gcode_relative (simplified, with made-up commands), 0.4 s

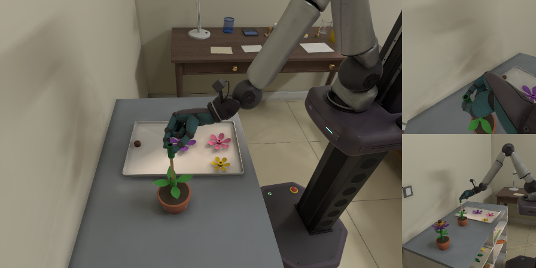R 650 118 1058, 59 56 -58, 67 -74 -5, 6, tips 16 31 124, 16 59 126, 7 44 68, -10 41 61, -22 40 55. Base. Camera 672 592 1533, -15 -72 -68, -98 19 2

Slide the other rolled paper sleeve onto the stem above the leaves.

G91 G1 X-1.8 Y-0.3 Z-12.0 A0.0 B0.0 C0.0 S0.0
